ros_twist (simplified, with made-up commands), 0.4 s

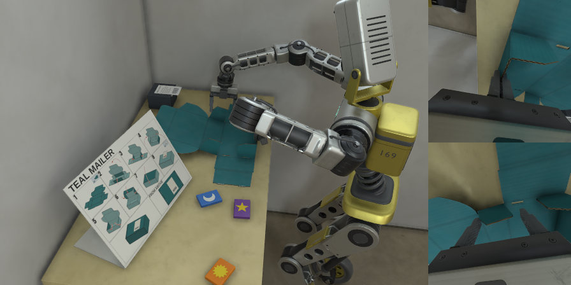R 593 -139 70, 3 10 -99, -94 -33 -7, 85. L 389 -34 61, 18 -40 -90, 95 31 5, 2. Base. Camera 23 1106 960, 35 -71 -62, -90 -44 0

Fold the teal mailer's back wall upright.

right_twist: {linear: {x: -0.106, y: -0.038, z: 0.035}, angular: {x: -0.06, y: 0.20, z: 0.00}}
right_gripper: {position: 0.084}
left_twist: {linear: {x: 0.000, y: 0.000, z: 0.000}, angular: {x: 0.00, y: 0.00, z: 0.00}}
left_gripper: {position: 0.003}
cmd_vel: {linear: {x: 0.000, y: 0.000}, angular: {z: 0.000}}
